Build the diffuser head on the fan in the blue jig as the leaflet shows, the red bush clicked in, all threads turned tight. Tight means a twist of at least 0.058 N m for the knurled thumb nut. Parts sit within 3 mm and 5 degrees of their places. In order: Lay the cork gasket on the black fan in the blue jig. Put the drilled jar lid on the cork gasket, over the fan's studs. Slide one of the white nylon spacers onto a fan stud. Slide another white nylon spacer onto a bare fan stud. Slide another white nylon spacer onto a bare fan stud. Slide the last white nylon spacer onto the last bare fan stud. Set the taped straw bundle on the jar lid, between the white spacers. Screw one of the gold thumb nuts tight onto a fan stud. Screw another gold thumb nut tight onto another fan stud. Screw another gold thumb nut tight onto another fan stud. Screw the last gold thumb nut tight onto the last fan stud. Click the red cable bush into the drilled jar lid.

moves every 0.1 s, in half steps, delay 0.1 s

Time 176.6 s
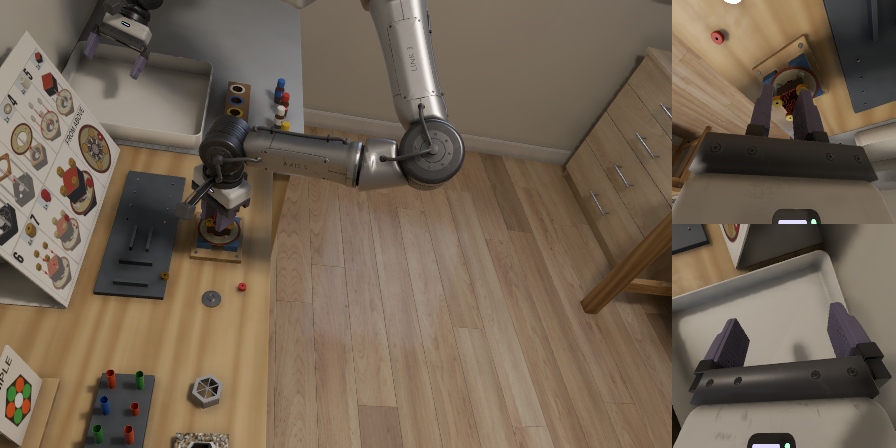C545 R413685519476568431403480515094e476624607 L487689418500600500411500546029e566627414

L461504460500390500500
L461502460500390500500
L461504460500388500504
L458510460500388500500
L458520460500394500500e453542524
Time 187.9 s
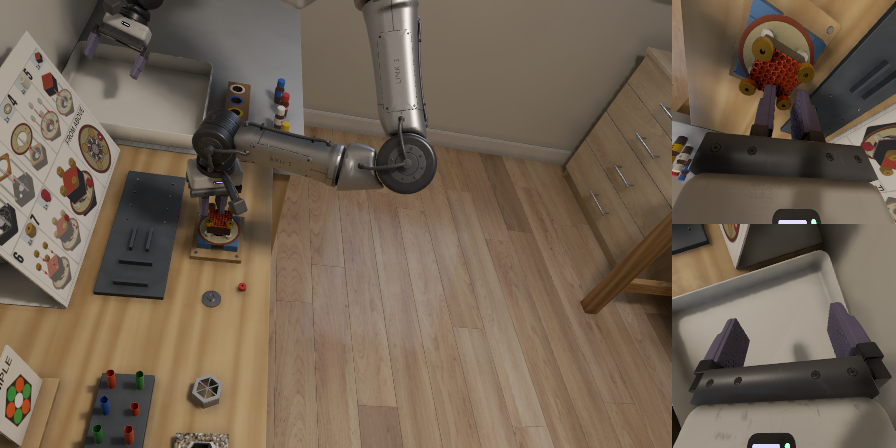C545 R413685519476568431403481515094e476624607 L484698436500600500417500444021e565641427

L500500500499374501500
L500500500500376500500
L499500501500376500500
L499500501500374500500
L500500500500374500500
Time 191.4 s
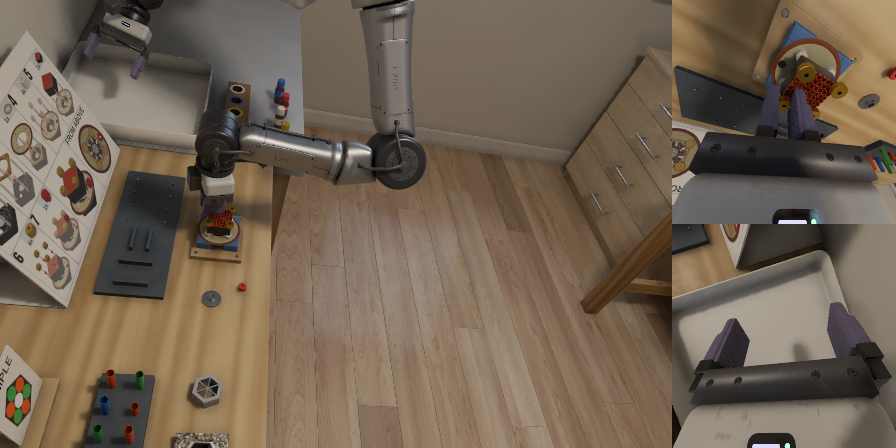C545 R413685519476568431403481515094e476624608 L484698436500600500515500401014e566649439

L500500500500626500500
L500500500500626500500
L500500500500624500500
L499500499500626500500
L500500500500626500500
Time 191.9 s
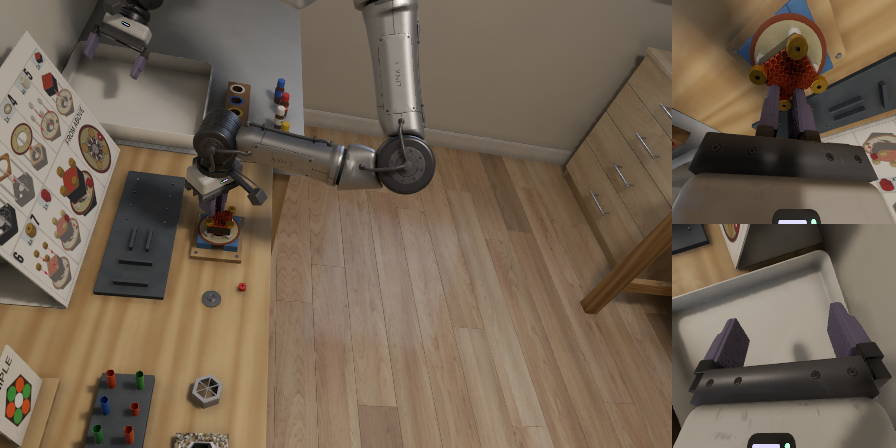C545 R413685519476568431403481515094e476624608 L484698436500600500418500443014e564639425

L500500500500626500500
L500500500500626500500
L500500500500626500500
L500500500499626501500
L500500500500626500510
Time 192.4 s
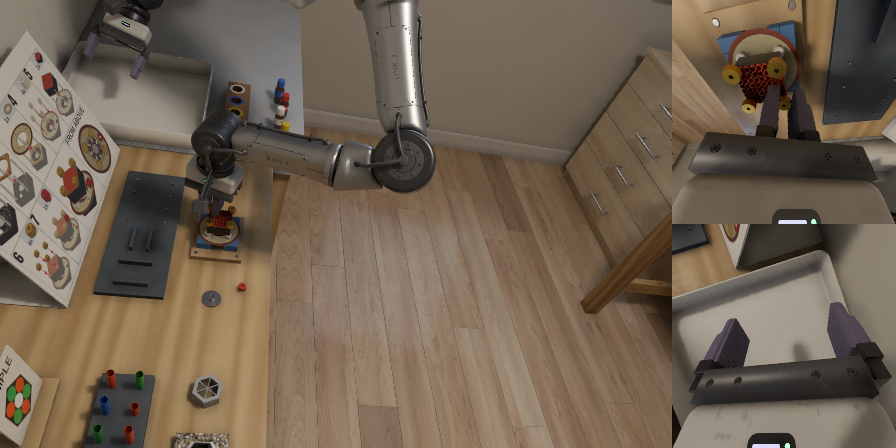C545 R413685519476568431403481515094e476624608 L484698436500600500413500549014e560630414

L500500500500626500507
L499500499500618500500
L500500500500576500500
L500500500500532500500
hold
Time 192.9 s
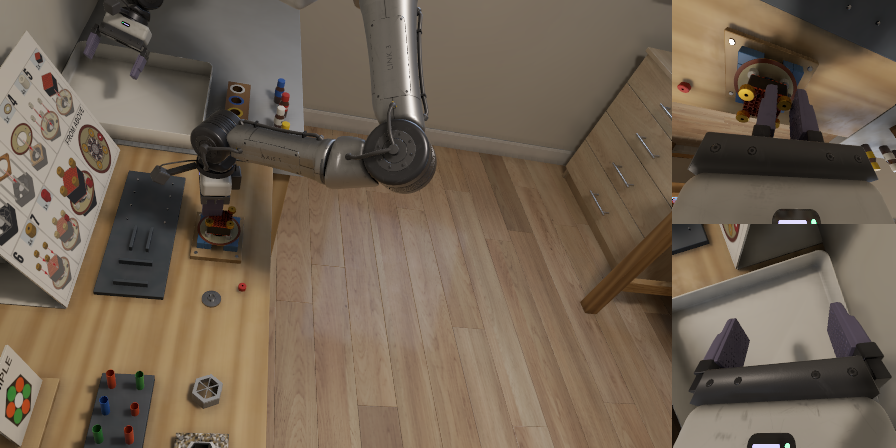C545 R413685519476568431403480515094e476624608 L484698436500600500483500599021e556623408

hold
hold
hold
L500500500500450500500
L500500500500400500500
L500500500500374500500
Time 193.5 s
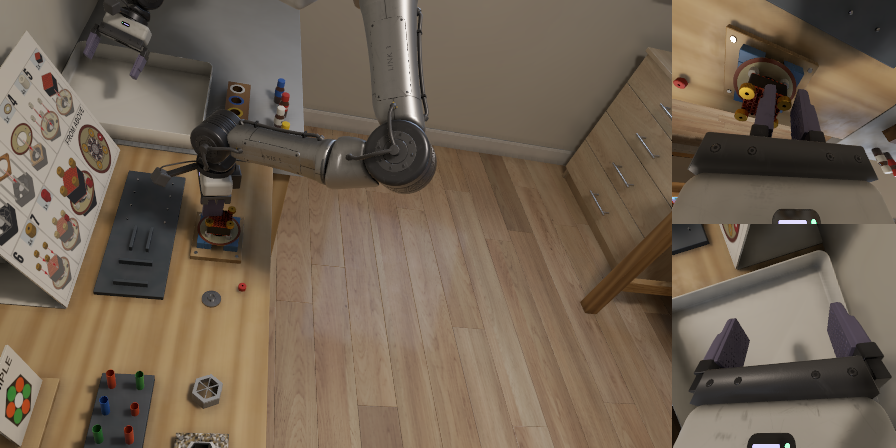C545 R413685519476568431403481515094e476624608 L484698436500600500453500588021e558626411

L500500500500374500500
L500500500500374500500
L500500500500374500500
L499500501500374500500
L499500501500374500500
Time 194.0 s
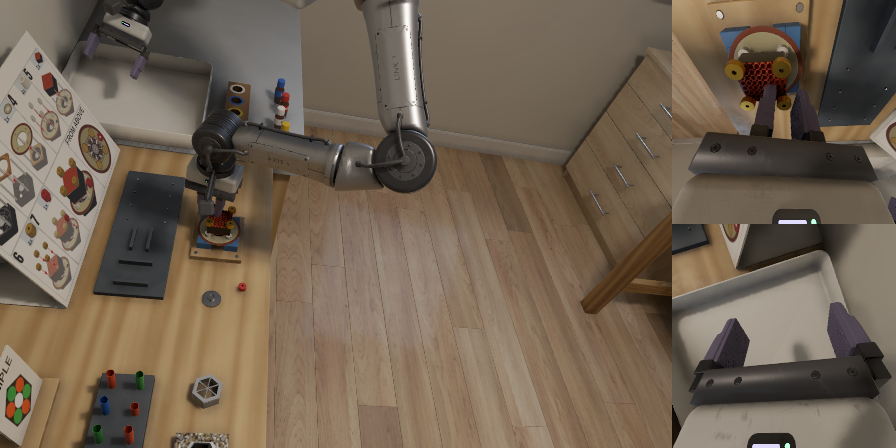C545 R413685519476568431403481515094e476624608 L484698436500600500400500497021e563635420

L500500500500374500500
L500500500499374499500
L500500500499374499500
L499502501500374500500
L500502500500374500500
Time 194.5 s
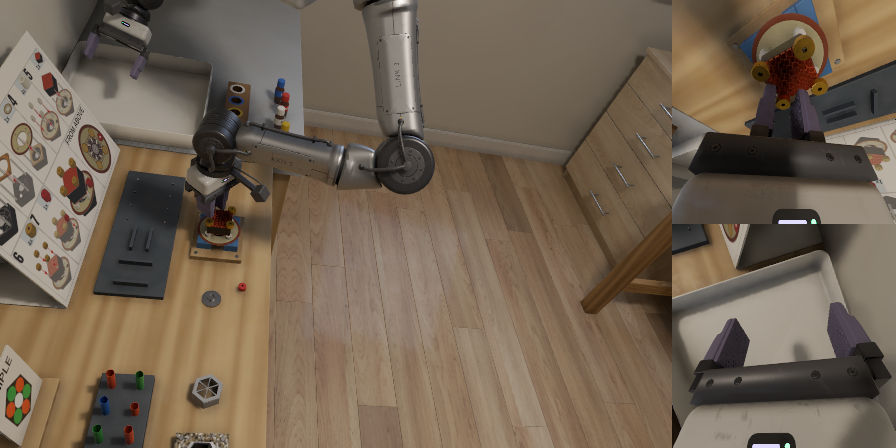C545 R413685519476568431403480515094e476624607 L484698436500600500460500408021e565645432

L500500500500376500500
L500500500500376500500
L500500500500374500500
L500500500499374499500
L499500501499374499500
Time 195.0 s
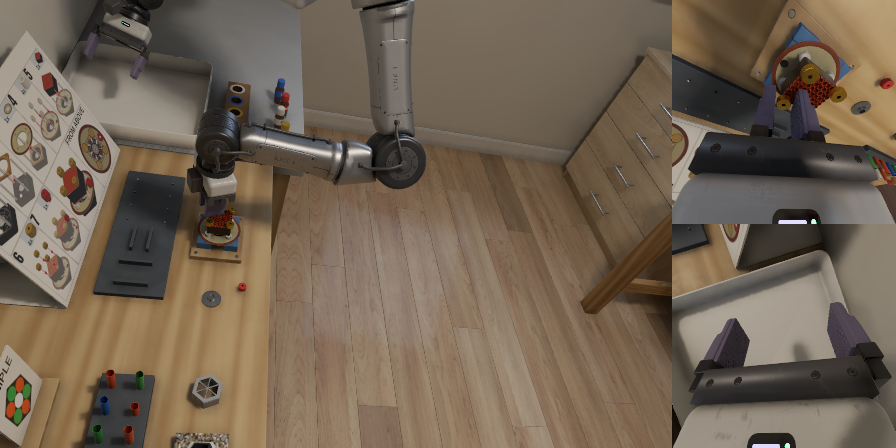C545 R413685519476568431403481515094e476624607 L484698436500600500564500424021e565655448

L499500501500374500500
L500500500500374500500
L500500500500374500500
L500500500499374499500
L500502500499374499500
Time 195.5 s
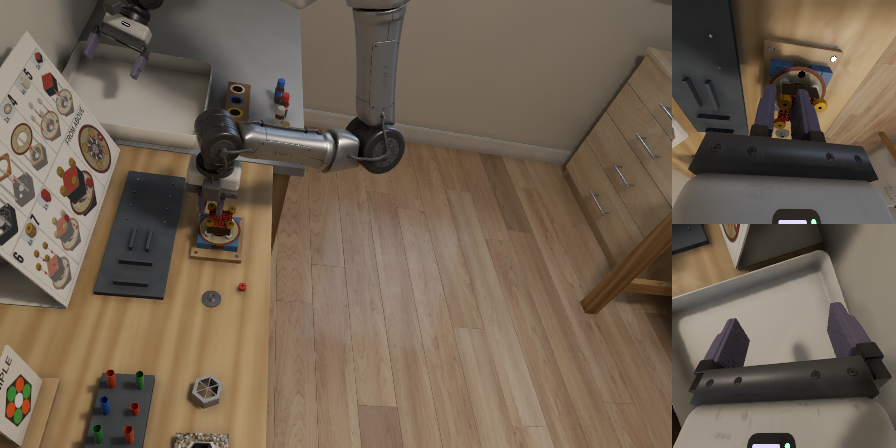C545 R413685519476568431403480515094e476624607 L484698436500600501597500525021e557664471

L500500500499376499500
L499500501500376500500e439514591
L499500501499374501496
L499500499499374499500
L499500499499384499496e420496576
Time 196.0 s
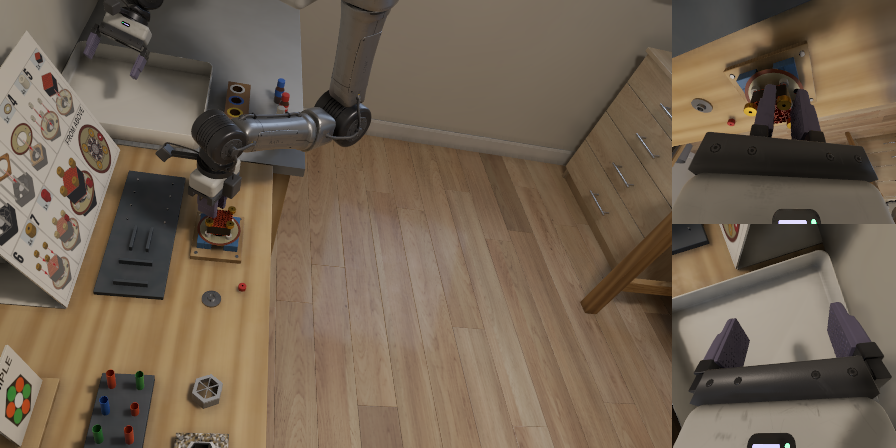C545 R414685519476568431403481515094e476624607 L484698436500600501520499598021e539667494

L497500500499424499500
L499498499499478499500
L501498499500546500496
L499498499499596501500e570506434
L501500499499622501496
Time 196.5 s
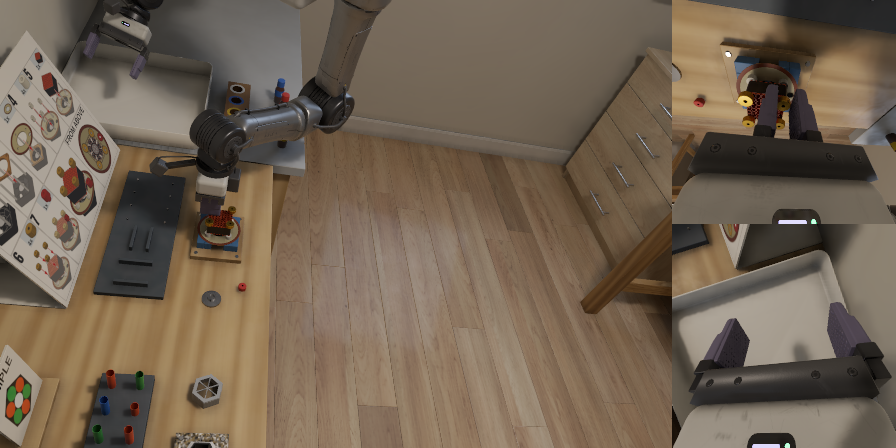C545 R413685519476568431403480515094e476624608 L484698436500600500519500598017e539667494

L501500499500628500500
L499500499501628501496e572488403
L499500499501628501500
L500500500500626500496
L500500500500628500500
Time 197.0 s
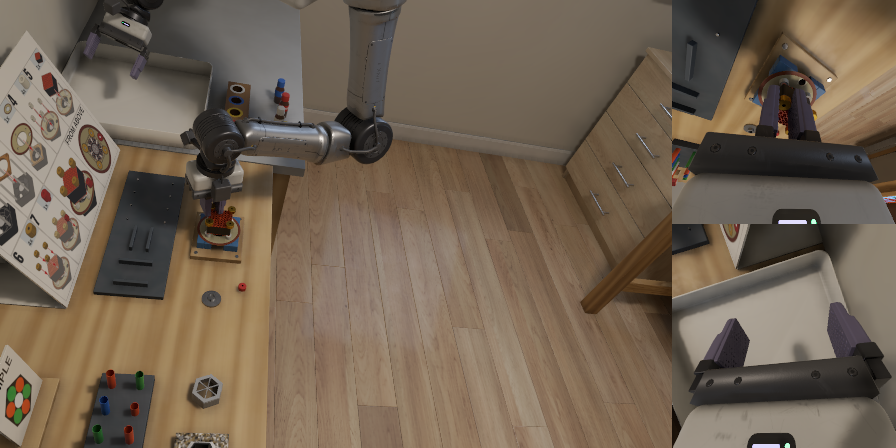C545 R413685519476568431403481515094e476624608 L484698436500600500597500526014e557664471

L500500500500628500505
L500500500500626500500
L500500500501626499500
L500500500501626499500
L499500499500626500500
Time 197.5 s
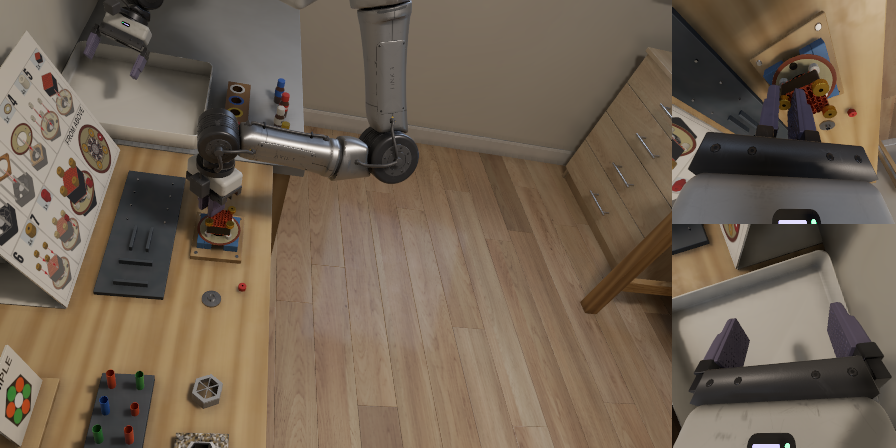C545 R413685519476568431403481515094e476624608 L484698436501600500565499424014e564655449

L500500500500626500500
L500500500500626500500
L500500500500624500500
L500500500500626500500
L500500500500626500500
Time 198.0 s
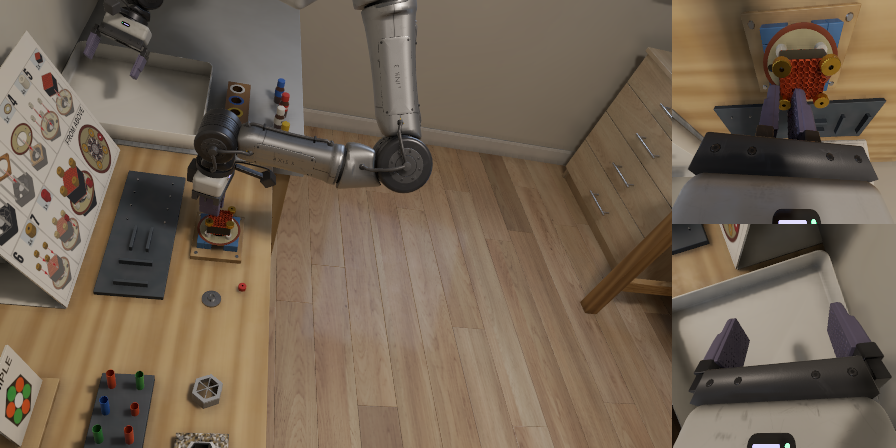C545 R413685519476568431403481515094e476624608 L484698436500600500460500408014e565645432

L500500500500626500500
L500500500500626500500
L499500499500626500500
L499500499500626500500
L500500500500626500500
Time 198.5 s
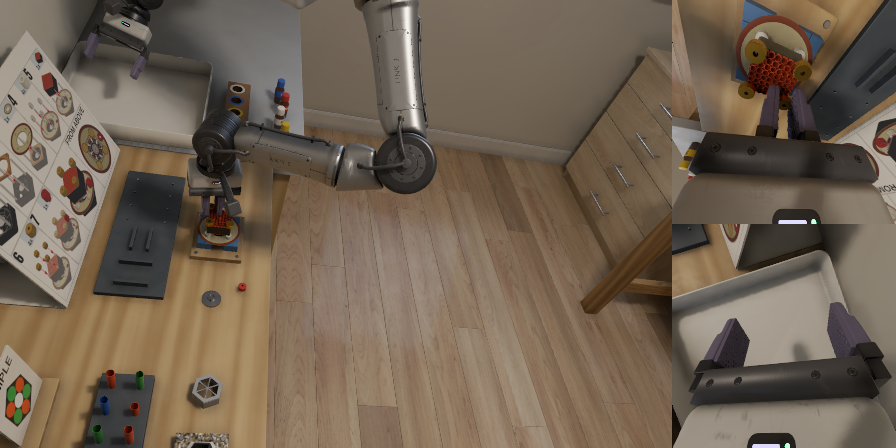C545 R413685519476568431403481515094e476624608 L484698436500600500400500495014e563635420

L500500500500626500500
L500500500500626500500
L500500500500626500510
L500500500500626500507
L500500500500618500500
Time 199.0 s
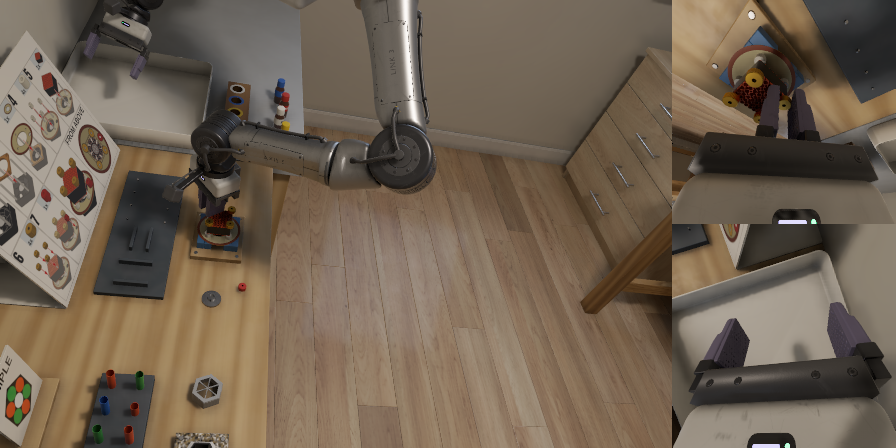C545 R413685519476568431403481515094e476624608 L484698436500600500452500588018e557626410

L500500500500576500500
L500500500500530500500
hold
hold
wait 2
L500500500500450500500
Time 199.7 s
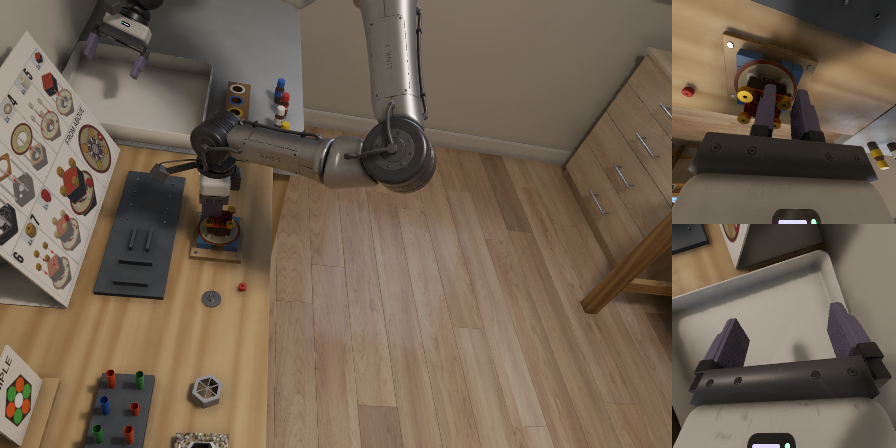C545 R413685519476568431403481515094e476624608 L484698436500600500484500599021e555623408

L500500500500400500500
L500500500500376500500
L500500500500376500500
L500500500500374500500
L500500500500374500500
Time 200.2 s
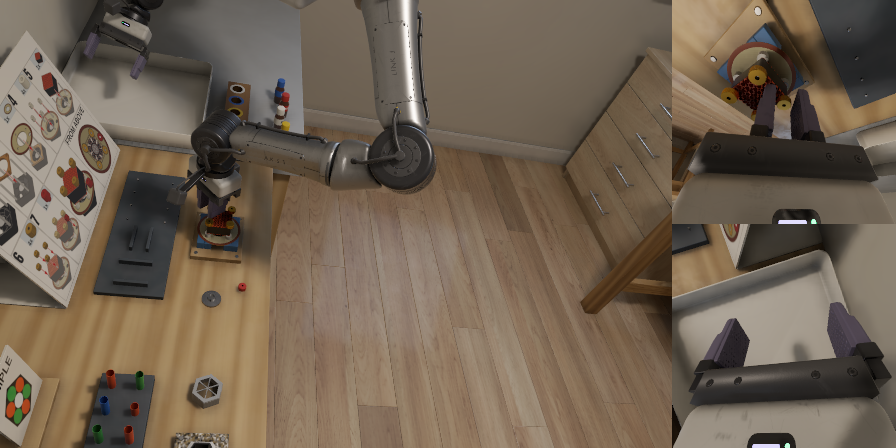C545 R413685519476568431403481515094e476624608 L484698436500600501414499550021e561631416

L499500501499374499500
L499500501499374499500
L500500500499374501500
L501500499499374501500
L500500500500374500500
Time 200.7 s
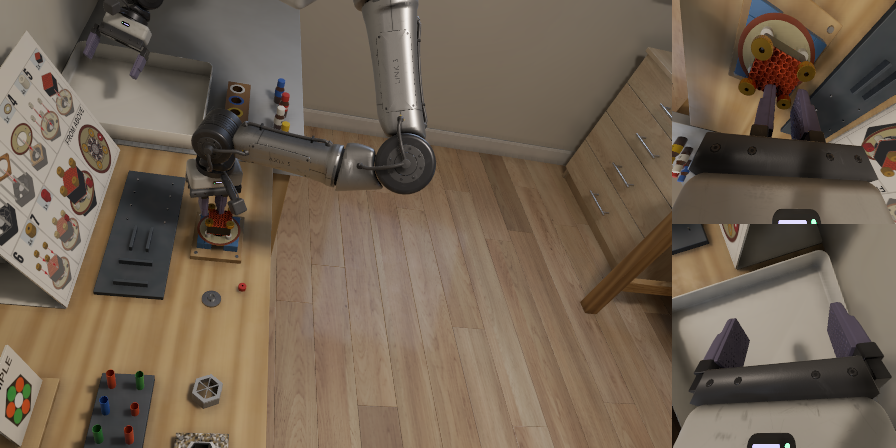C545 R413685519476568431403481515094e476624608 L484698436499600500417499444021e565641426

L499500501500374500500
L499502501500374500500
L500502500500374500500
L500500500500376500500
L500500500500374500500
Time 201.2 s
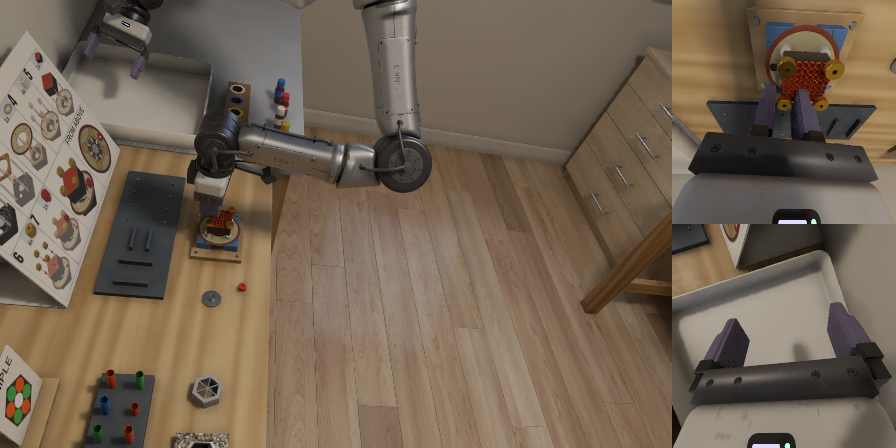C545 R413685519476568431403481515094e476624607 L484698436500600500514500401021e566651441

L500500500500374500500
L500500500500374500500
L500500500500376500500
L499500501500374500500
L499500501500374500500
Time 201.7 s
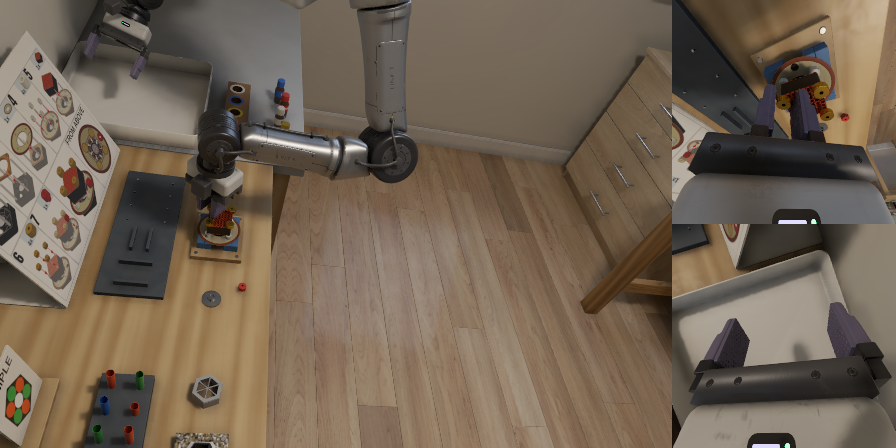C545 R413685519476568431403481515094e476624607 L484698436500600500595500469021e561660461

L499500501499374499500
L500500500499374499500
L500500500500374500500e444522591
L500500500500376500500
L499500499500376500496
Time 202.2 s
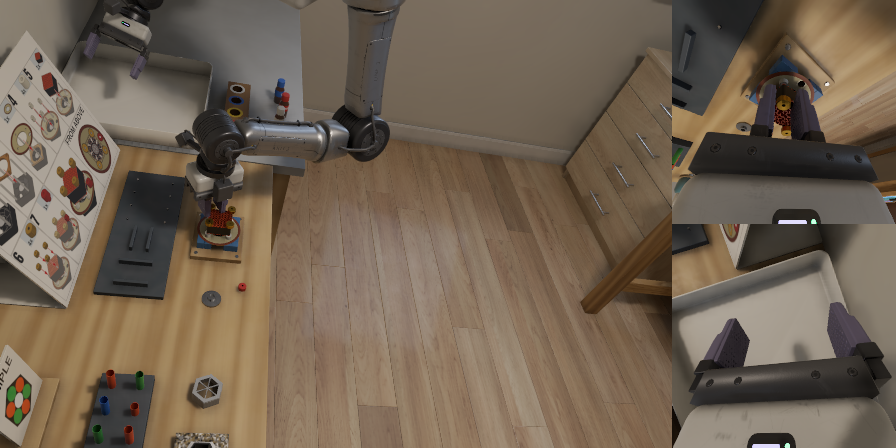C545 R413685519476568431403480515094e476624607 L484698436500600501569500572021e548667484

L497500500499374499500e420502587
L499500501499382499496
L500500500499424499496
L499500499500478500496
L500500497500546500500e537504466
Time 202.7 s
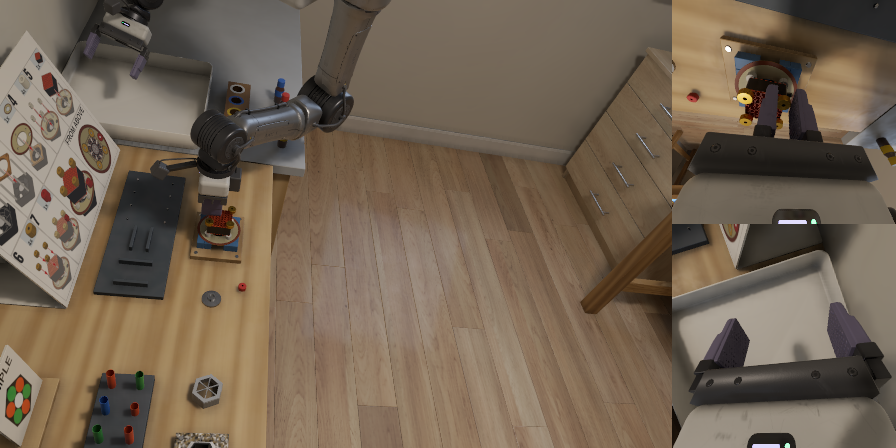C545 R413685519475568431403480515094e476624607 L484698436500600501487499599017e533667500

L500498497499598501496
L501498499499622501500
L499500499500626500500e578494406
L497500500500626500500
L500500500500628500496
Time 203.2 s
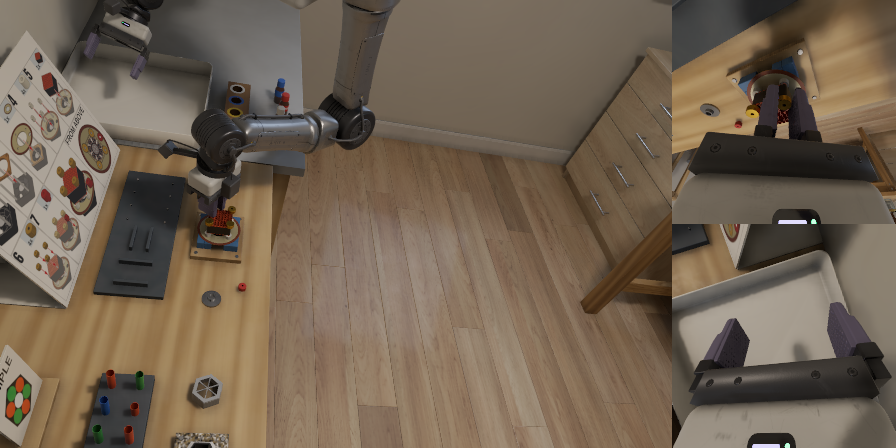C545 R413685519476568431403481515094e476624608 L484698436501600500568500573015e551666480

L500500500501628501500
L500500500501626501496
L500500500501626499505
L500500500500626500500
L500500500500626500500
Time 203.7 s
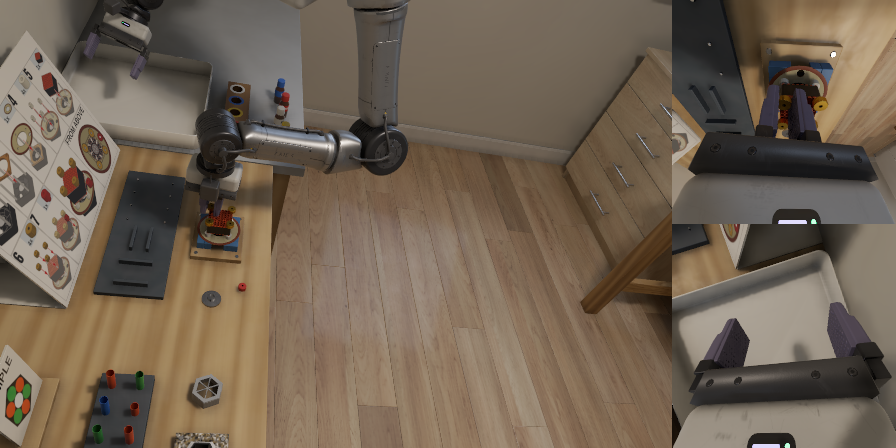C545 R413685519476568431403481515094e476624608 L484698436501600500595499470015e563659457

L500500500500626500500
L499500499500626500500
L499500499500626500500
L500500500500624500500
L500500500500626500500
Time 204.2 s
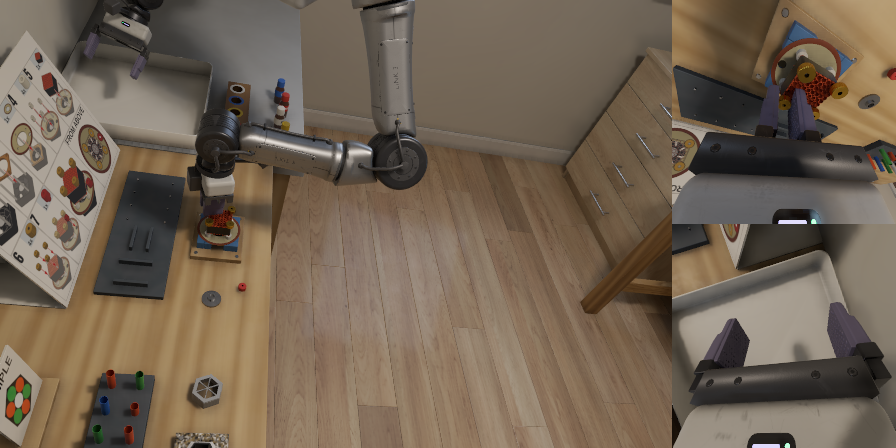C545 R413685519476568431403481515094e476624608 L484698436500600500515500401015e566649438

L500500500500626500500
L500500500500626500500
L500500500500626500500
L500500500500626500500
L500500500500626500500
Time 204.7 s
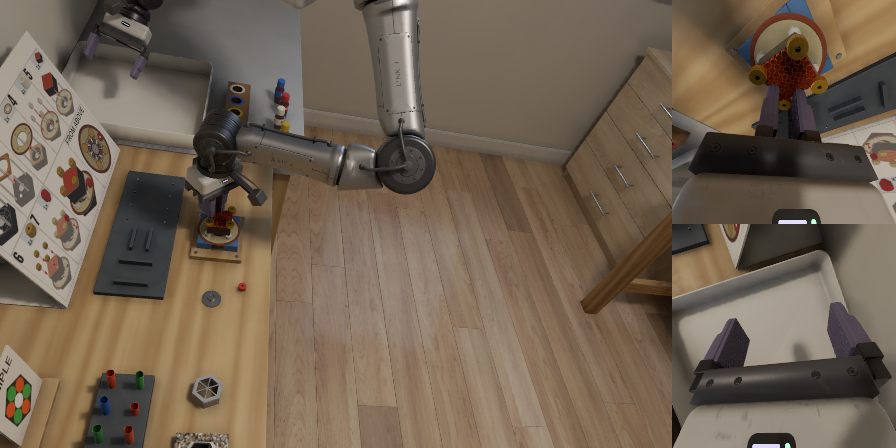C545 R413685519476568431403481515094e476624608 L484698436500600500418500443015e564639424

L500500500500626500500
L500500500500626500500
L500500500500626500500
L499500499499626501500
L500500500499626501510
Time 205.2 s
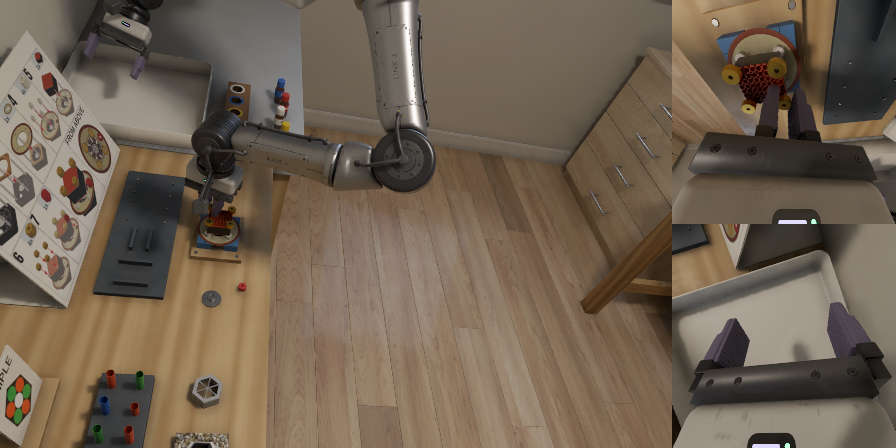C545 R413685519476568431403481515094e476624608 L484698436500600500413500549015e560630414

L500500500500626500507
L500500500500618500500
L500500500500576500500
hold
hold
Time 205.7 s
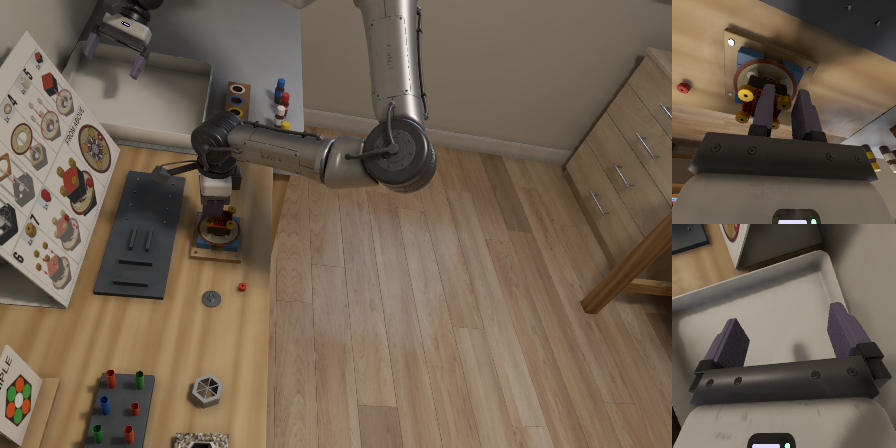C545 R413685519476568431403481515094e476624608 L484698436500600500484500599022e555623408

L500500500500500500500
hold
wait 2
L500500500500450500500
L500500500500400500500
L500500500500376500500
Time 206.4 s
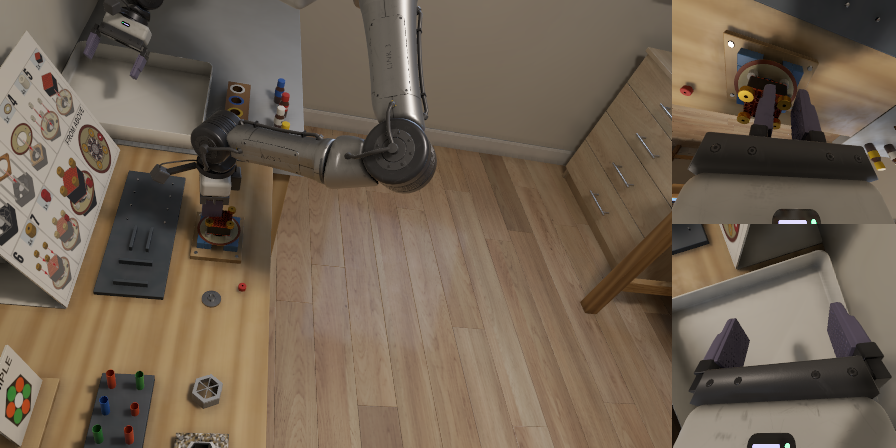C545 R413685519476568431403481515094e476624607 L484698436500600500463500593022e557626410

L499500501500374500500
L499500501500374500500
L500500500500374500500
L500500500500374500500
L500500500500374500500
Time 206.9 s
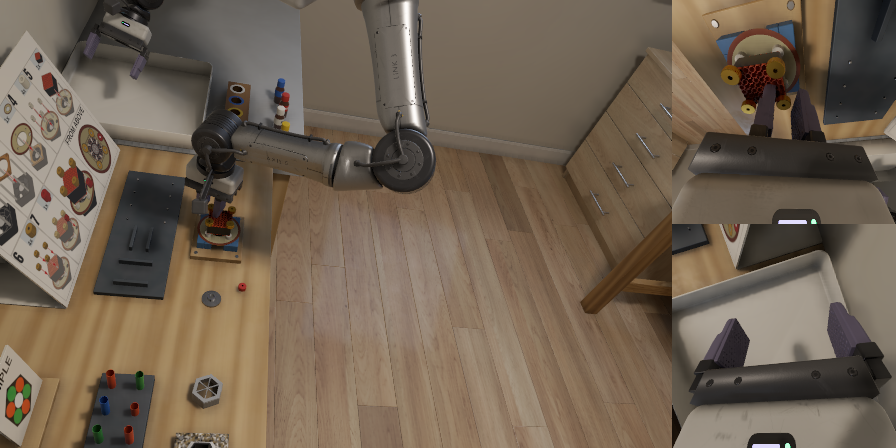C545 R413685519476568431403481515094e476624608 L484698436500600500400500507022e563635420

L500500500500374500500
L500500500500374500500
L500502500500374500500
L500502500499374499500
L500500500500374500500
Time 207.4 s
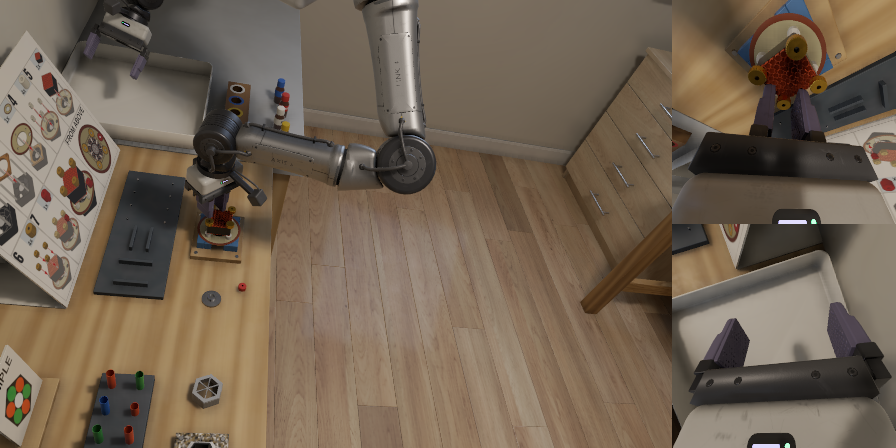C545 R413685519476568431403481515094e476624607 L484698436500600500449500414022e565644431

L500500500500374500500
L500500500500374500500
L499500501500374500500
L499500501500374500500
L500500500500374500500
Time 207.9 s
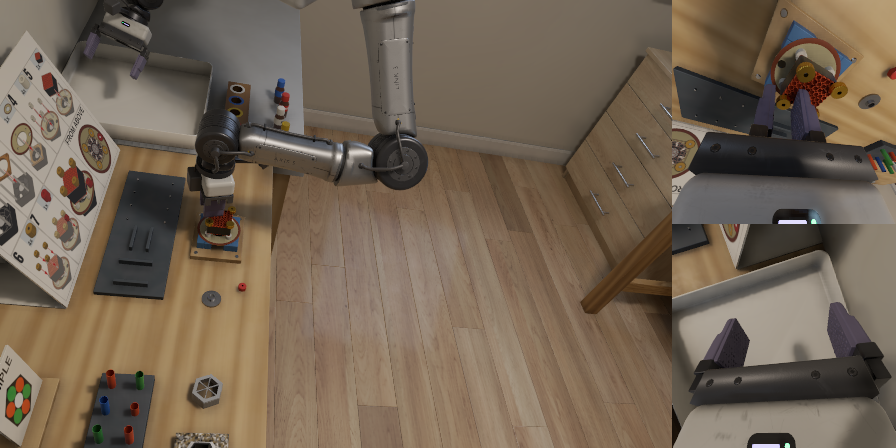C545 R413685519476568431403481515094e476624607 L484698436500600500556500417022e565654448

L500502500499374499500
L500500500499374499500
L499500501500374500500
L500500500500374500500e463530586
L500502500500376500500
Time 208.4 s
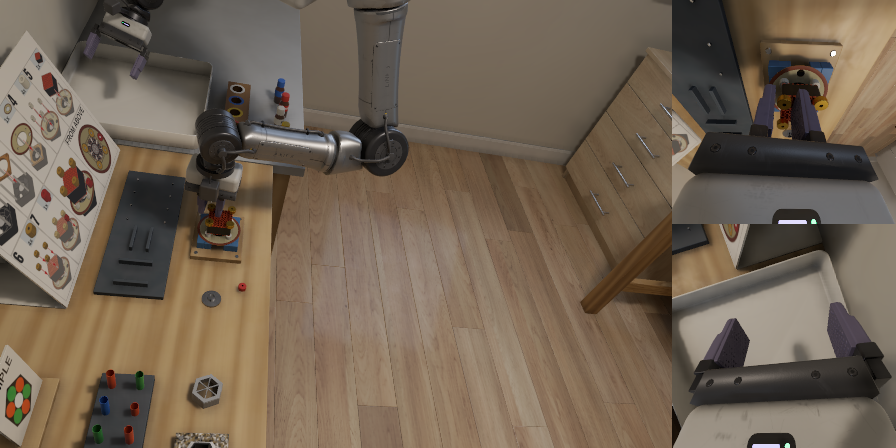C545 R413685519476568431403480515094e476624607 L484698436500600501599500514022e557664470

L500500500499376499500
L499500501499374499500
L499500501500374500496e430510591
L497500500500376500500
L499500499499384499496
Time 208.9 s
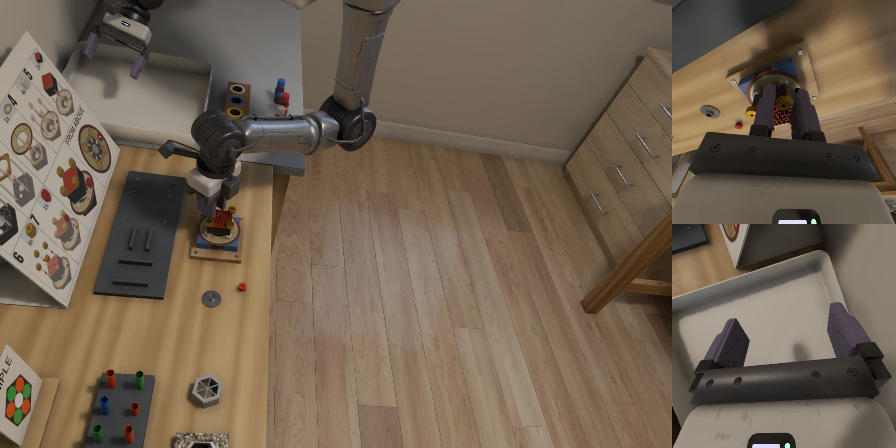C545 R413685519475568431403480515094e476624607 L484699436500600501531499595022e540667493

L499500501499424499500e449496548
L500498500497478500496
L501498496497546500500
L499500499500596500496e565504435
L499500499500622500500
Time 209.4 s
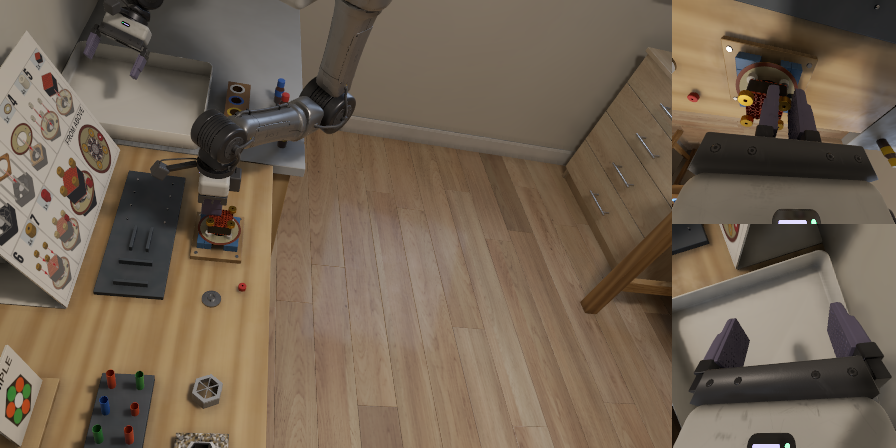C545 R413685519476568431403481515094e476624608 L484699436500600500509500600015e540667493

L500498500500628500496
L500498500500628500505e571486402
L500500500500628500500
L500500497501626501500
L499498499501626501500
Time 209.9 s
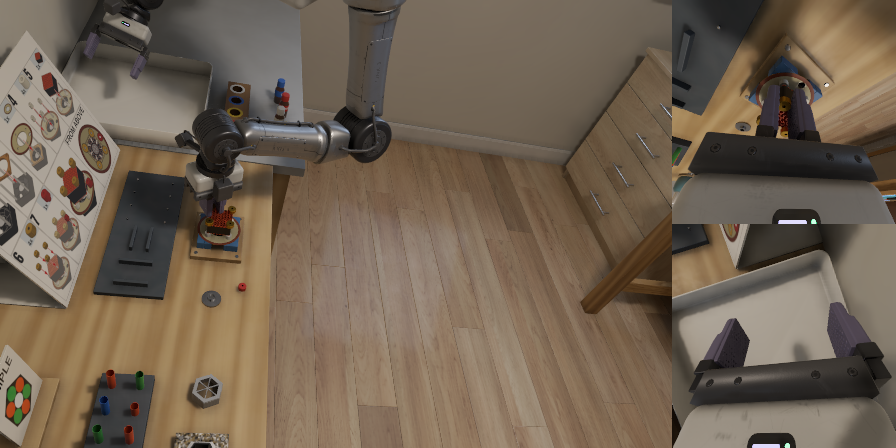C545 R413685519476568431403481515094e476624608 L484699436500600500593500536014e558664470

L500498500500628500500
L500498500500628500500
L499500499500626500500
L499498499500624500500
L500498500500626500500
